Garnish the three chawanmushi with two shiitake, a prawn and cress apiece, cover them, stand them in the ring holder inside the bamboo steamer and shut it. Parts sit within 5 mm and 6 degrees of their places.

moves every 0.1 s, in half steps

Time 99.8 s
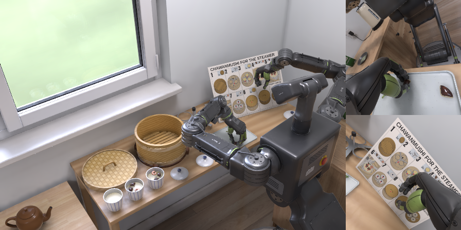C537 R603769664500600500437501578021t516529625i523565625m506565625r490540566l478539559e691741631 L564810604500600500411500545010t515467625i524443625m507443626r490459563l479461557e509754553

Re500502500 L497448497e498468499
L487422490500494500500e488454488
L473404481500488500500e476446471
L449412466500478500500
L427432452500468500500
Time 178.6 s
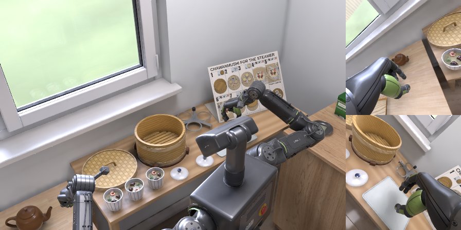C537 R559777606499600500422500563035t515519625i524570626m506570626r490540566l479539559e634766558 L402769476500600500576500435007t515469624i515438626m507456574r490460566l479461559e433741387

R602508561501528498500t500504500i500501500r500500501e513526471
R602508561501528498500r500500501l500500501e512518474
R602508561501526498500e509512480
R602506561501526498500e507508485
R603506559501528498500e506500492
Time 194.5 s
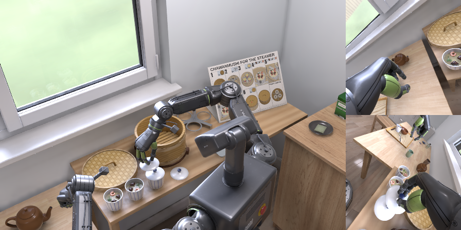C537 R460776539502600500419502442009t515534624i525557626m506559626r490543556l478542551e550726584 L402769476501600500576500435007t515469624i515438626m507456574r490460566l479461559e433741387

R404516441501524503500e403482456
R404516441499524502500e405484448
R404518441499522502500e407486438
R405518442501522503500e410490431
R412518447501522503500e419498431
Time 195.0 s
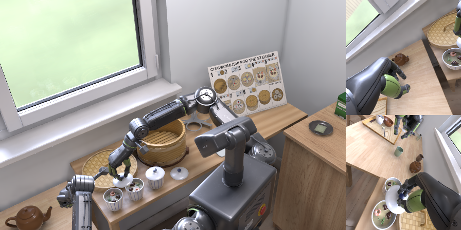C537 R433781523502600500408501460009t515534624i525557626m506559626r490543556l478542551e524722569 L402769476501600500576500435007t515469624i515438626m507456574r490460566l479461559e433741387

R436524462501516503500
R462528478501510503500
R484518493
hold
hold
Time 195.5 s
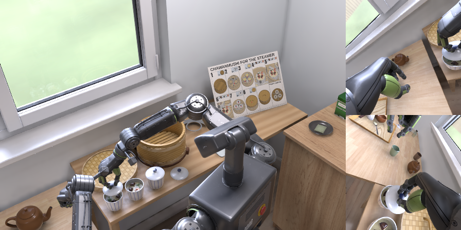C537 R426786519501600500406501467009t515534624i525557626m506559626r490543556l478542551e515724561 L402769476501600500576500435007t515469624i515438626m507456574r490460566l479461559e433741387

hold
hold
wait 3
R506496501
hold
R502498501
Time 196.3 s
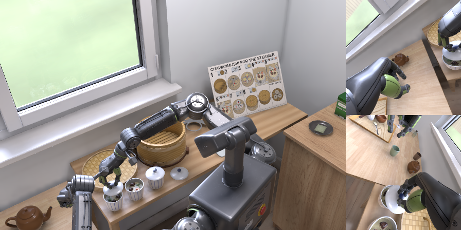C537 R426786519501600500406501466009t515534624i525557626m506559626r490543556l478542551e515723561 L402769476501600500576500435007t515469624i515438626m507456574r490460566l479461559e433741387

R502498501
R502502495
R499510487
R498518484
R501520487
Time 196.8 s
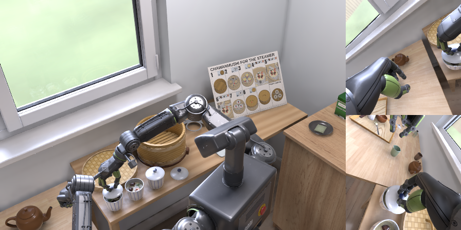C537 R425788516501600500406501466009t515534624i525557626m506559626r490543556l478542551e514724560 L402769476501600500576500435007t515469624i515438626m507456574r490460566l479461559e433741387

R502518495
R502516496
R503512499
hold
Rt501506499i499497499m500497499
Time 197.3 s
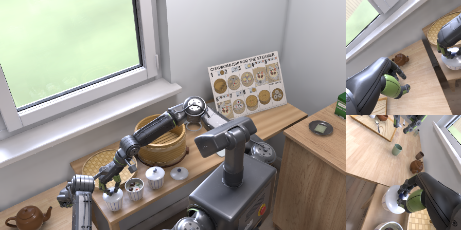C537 R425793515501600500406500466009t515534624i524557626m506559626r490543556l478542551e513726559 L402769476501600500576500435007t515469624i515438626m507456574r490460566l479461559e433741387

Rt500501500i500501500m500500501
Rt500498500i500502500m500502500
Rt500496500i500504500m500504500
Rt500490500i500512500m500511499r500499502l500499501
Ri499512499m500511499r500499504l501497503
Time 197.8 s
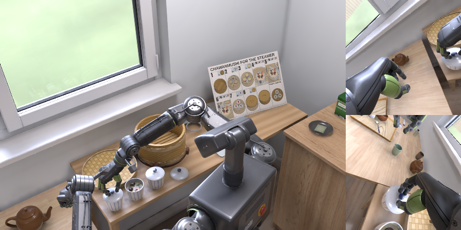C537 R425793515501600500406501466025t515526625i525565626m506567626r490542557l478541551e513726559 L402769476501600500576500435007t515469624i515438626m507456574r490460566l479461559e433741387

Rt500495500i499508500m500507500l500498505
Rm500501500r500499506l500499503
Rr500499505l500500502
Ri500499500r500499505l500501503
R503484499r500500502
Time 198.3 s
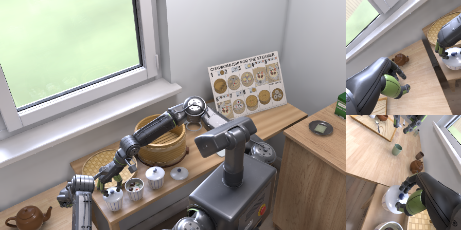C537 R425792515501600500406501466032t515523625i524570626m506570625r490540565l478540557e513726559 L402769476501600500576500435007t515469624i515438626m507456574r490460566l479461559e433741387

R504462500r500500502l500500503e504480495
R519444511e521470507
R546436529500496500500e545468531
R573450548500492500500l501500501e566476554
R591478561500490500500e582490566
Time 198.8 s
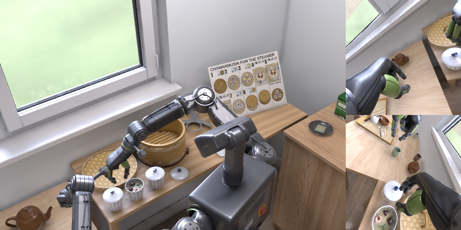C537 R436779523500600500407500463031t515523625i524570626m506570625r490540566l479539559e523719566 L402769476501600500576500435007t515469624i515438626m507456574r490460566l479461559e433740387

R599502567500490500500e590506569
R602510566500488500500e596514565
R602508566500488500500e599518558
R602508566499490497500e602526550
R602508566499490497500e606532543
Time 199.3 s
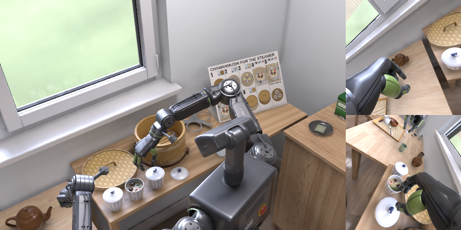C537 R464782541500600500411500454031t515523625i524570626m506570625r490540566l479539560e550722583 L402769476501600500576500435007t515469624i515438626m507456574r490460566l479461559e433741387

R602510566501488498500e607536535
R602512566501488498500e611538526
R600520565501490498500e607542515
R590540558501490498500e597546509
R573568548498492499500m500501500e573552504
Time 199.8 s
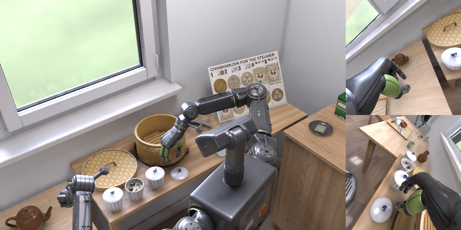C537 R489789557499600500416500445031t515523625i524570626m506570625r490540566l479539560e579733589 L402769476501600500576500435007t515469624i515438626m507456574r490460566l479461559e433741387

R549578533499494497500e545542503
R524568515
R507546503
R503518499
hold
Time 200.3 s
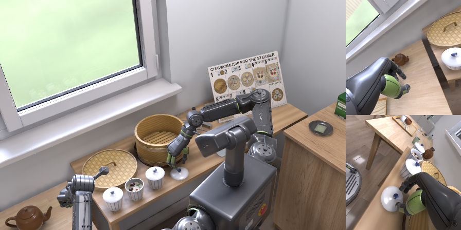C537 R494802560501600500417500444032t515523625i524570626m506571625r490540566l479539560e585741589 L402769476501600500576500435007t515469624i515438626m507456574r490460566l479461559e433741387

hold
hold
R501514494501500503500
R500530489
R501532492
R500526496
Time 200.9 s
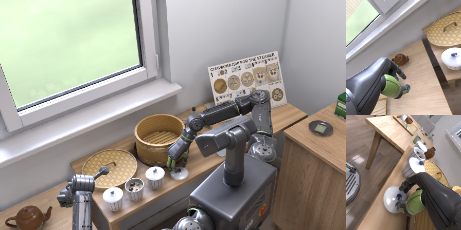C537 R494807559500600500417500444032t515523625i524570626m506571625r490540566l479539560e584743590 L402769476501600500576500435007t515469624i515438626m507456574r490460566l479461559e433741387

R501516498
hold
hold
Rt500506500i500494500m500495500
hold
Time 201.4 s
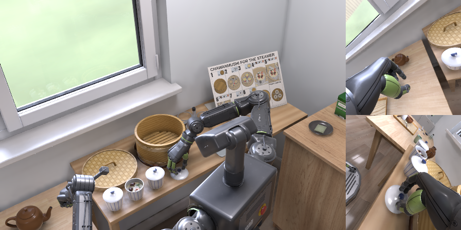C537 R494809559500600500417500444027t515526625i524567626m506568626r490540566l479539560e584743590 L402769476501600500576500435007t515469624i515438626m507456574r490460566l479461559e433741387

Rt500506500i500494500m500495500
Rt500505500i500494500m500495500
Rt500505500i500494500m500495500
Rt500505500i500494500m500495500
Rt500501500i500494500m500494500
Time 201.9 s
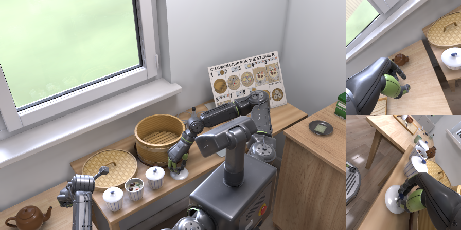C537 R494809559500600500417500444013t515532625i524560626m506561626r490540566l479539560e584743590 L402769476501600500576500435007t515469624i515438626m507456574r490460566l479461559e433741387

Ri500499499m500495499
Rm500494499
Rt500508498i499496499m500499499r500500499
Rt501513497i499493499m500498499r500500497l500500498
hold
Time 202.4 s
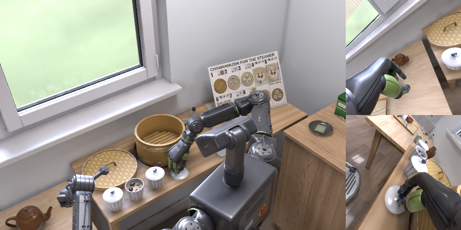C537 R494809559500600500417500444010t515533625i524558626m506559626r490540565l479539559e584743590 L402769476501600500576500435007t515469624i515438626m507456574r490460566l479461559e433741387

R500494500m500497498r500500497l501500497
R500476500t501510497m500496498r500500497
R501452498r500500497l501500498
R501424498r500500497l500500498e509470495
R497404497e507462494
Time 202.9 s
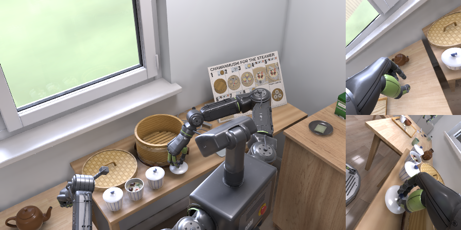C537 R493797559499600500417500444010t515533625i525558626m506559625r490540561l479539555e585740589 L402769476501600500576500435007t515469624i515438626m507456574r490460566l479461559e433741387

R483394488i498493497r500500497l500500498e485460495
R466402478e462456496
R441424465t502510497i498494498r500501498l500501498e434454496
R420450453e410460495
R407478447e398466489
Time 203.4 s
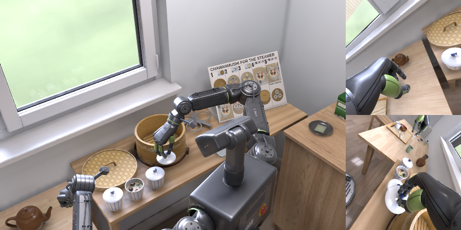C537 R478777550500600501417500444010t515533625i524558626m506559625r491541558l479540553e571728588 L402769476501600500576500435007t515469624i515438626m507456574r490460566l479461559e433741387

R404496446i499493498r499501499l500501499e394474483
R404506446t501511497i499492497m500495498e394484477
R407508447499500502500t501512496r499501499l500501499e397492471
R411514449t502513496i498492497m500494497r500501499l500501499e401500466
R418518452e413504465
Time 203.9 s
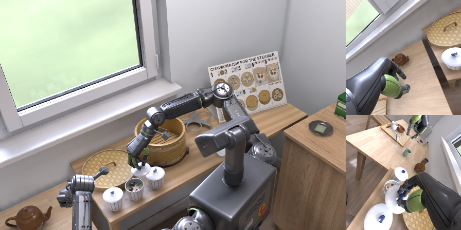C537 R452780536501600500417500444009t515533625i525557626m506559625r490542557l478542551e542724581 L402769476501600500576500435007t515469624i515438626m507456574r490460566l479461559e433740387

R446530469r500501499e441512476
R475538487e469518491
R495526498e490510498
Rt502511497i498493498m500496499e498504499
R504498502t501510497i498494498
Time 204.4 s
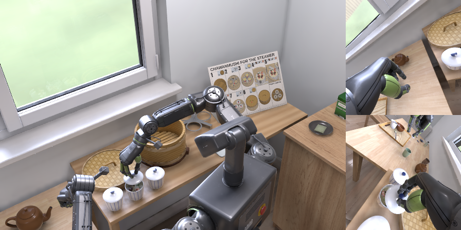C537 R446786532500600500417500444010t515533625i525558626m506559625r490543556l478542551e533727577 L402769476501600500576500435007t515469624i515438626m507456574r490460566l479461559e433741387

hold
R503500499
R504508491
R504516482
R505518480
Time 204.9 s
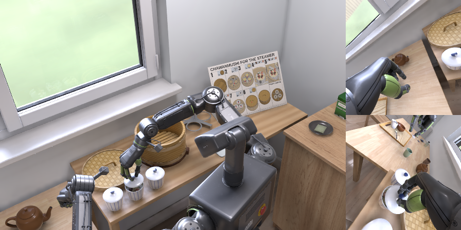C537 R446788530500600500417500444010t515533625i524558626m506559626r490543556l478542551e533727577 L402769476501600500576500435007t515469624i515438626m507456574r490460566l479461559e433741387

R504518486
R503518493
R503516497
R504508502
Rt501507498i499495498m500497498
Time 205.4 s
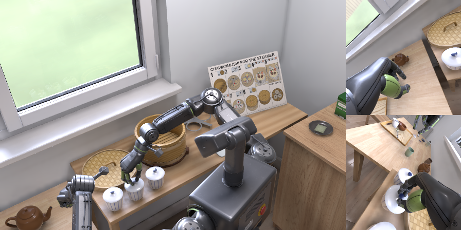C537 R446792529500600500417500444010t515533625i524558626m506559626r490543556l478542551e531729577 L402769476501600500576500435007t515469624i515438626m507456574r490460566l479461559e433741387

Rt500503500i500499500m500499500
Rt500499500i500501500m500501500
Rt500497500i500503500m500503500
Rt500495500i500505500m500505500
Rt500489499i500514499m500512499r500500503l501498503
R503498499t500493500i499511500m500509500r500499504l500499503
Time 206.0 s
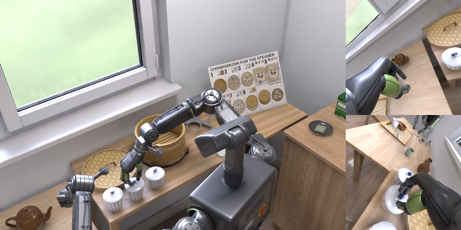C537 R446792529500600500417500444028t515525625i525567626m506568625r490542558l478541553e532729577 L402769476501600500576500435007t515469624i515438626m507456574r490460566l479461559e433741387

Rt500497500i499506500m500505500r500498507l500499504
Ri499500500r500499504l500499502
Rr500501503l501498504
R502494501r500500502
R502472501r500500502l501499503
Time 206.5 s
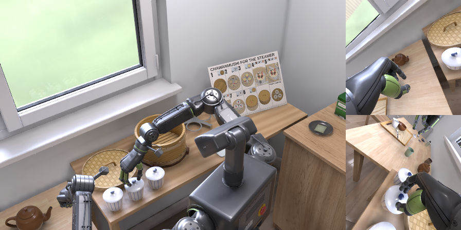C537 R446792529500600500417500444031t515524625i523570626m506570625r490541564l479539558e531729577 L402769476501600500576500435007t515469624i515438626m507456574r490460566l479461559e433741387

R505446504500502500500e510476498
R515420520500506500500r500499501l500500501e528460502
R528408541500512500500t500498500i500501500m500501500r500499501e547458508
R544430568500520500500e566470519
R557460592500526500500r500500501e583484526
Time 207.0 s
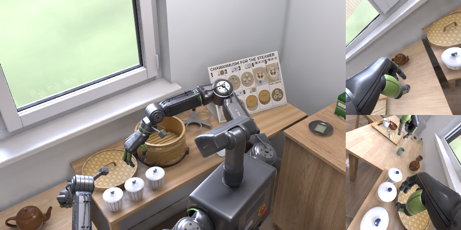C537 R453773540499600501411500454033t515522625i523571626m506571625r490540565l479539559e542720579 L402769476501600500576500435007t515469624i515438626m507456574r490460566l479461559e433741387

R562480605500530500500i500501500e589492527
R562492607500532500500e586502523
R562494605500532500500e583508520
R562494605499532497500e579508514
R562494605501530498500e575512510
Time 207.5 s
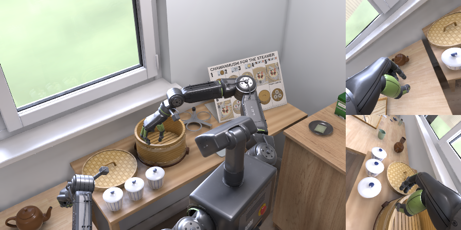C537 R470771570499600500401499483034t515522625i523571626m506571625r490540566l479539559e566720585 L402769476501600500576500435007t515469624i515438626m507456574r490460566l479461559e433741387

R562496605500530500500e574516507
R562496605500532500500e566516504
R562494605501532498500e559516500
R562494605501530498500e551518499
R562494605501530498500e547518497
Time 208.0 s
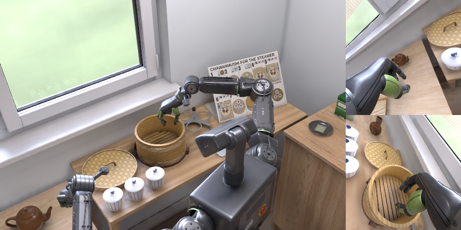C537 R487770599500600500401500513034t515522625i523571626m506571625r490540566l479539559e584725586 L402769476501600500576500435007t515469624i515438626m507456574r490460566l479461559e433741387

R562494605500532500500e541516497
R563494603502532501500e534514498
R563494603503532499500e525512498
R561496604501532498500e516510498
R561500602500530500500e509508500
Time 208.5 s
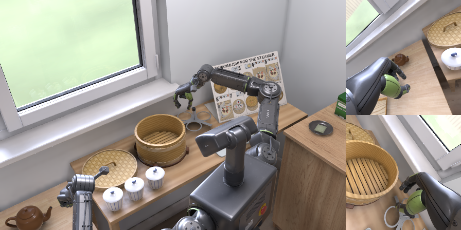C537 R504769628500600500409500542034t515522625i523571626m506571625r490540566l479539559e593729585 L402769476501600500576500435007t515469624i515438626m507456574r490460566l479461559e433741387

R560510600500530500500
R551538587502526501500
R539566568503520499500
R524572539501512498500
R509558513
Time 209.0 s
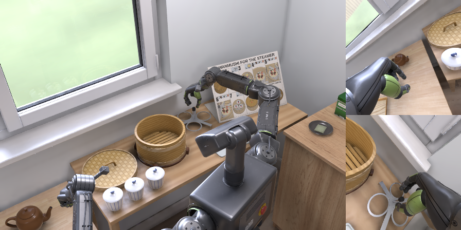C537 R514783647500600499419501558034t515522625i523571626m506571625r490540566l479539559e593735586 L402769476501600500576500435007t515469624i515438626m507456574r490460566l479461559e433741387

R502530501502502501500
hold
hold
R501498498
R501496498
R501476498e499486497
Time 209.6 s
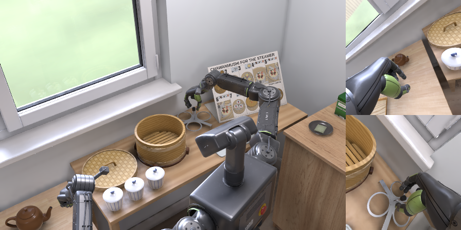C537 R514786647500600500419500559034t515522625i523571626m506571625r490540566l479539559e594736586 L402769476501600500576500435007t515469624i515438626m507456574r490460566l479461559e433741387

R501452498500504500500
R500424500500514500500
R502408501500526500500
R503414503500544500500
R501434507501558498500
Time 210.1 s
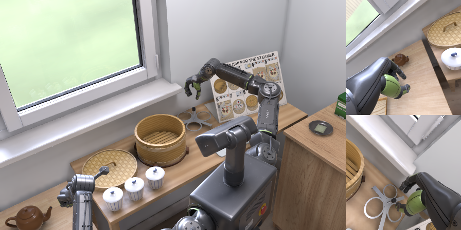C537 R515767648499600500433500574034t515522625i523571626m506571625r490540566l479539559e592729585 L402769476501600500576500435007t515469624i515438626m507456574r490460566l479461559e433741387

R503460508499564497500
R503480508498566499500e469484501
R502496510500566500500e464494506
R502510510501564498500
R503528508501566498500
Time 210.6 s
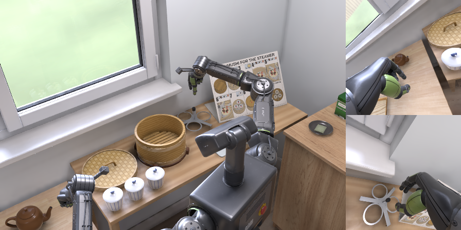C537 R515762651500600500488500599034t515522625i523571626m506571625r490540566l479539559e583724585 L402769476500600500576500435007t515469624i515438626m507456574r490460566l479461559e433740387

R503550508500564500500
R502574505500548500500e464526512
R503590503500530500500
R504578502500516500500
R503554499
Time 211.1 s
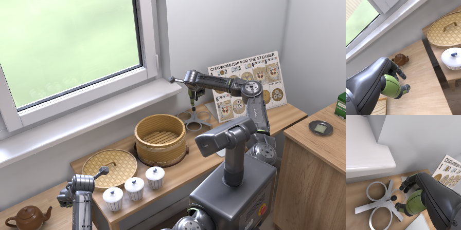C537 R515782652500600500527500596034t515522625i523571626m506571625r490540566l479539559e575730588 L402769476501600500576500435007t515469624i515438626m507456574r490460566l479461559e433741387

R502526496
R501506498
hold
hold
hold
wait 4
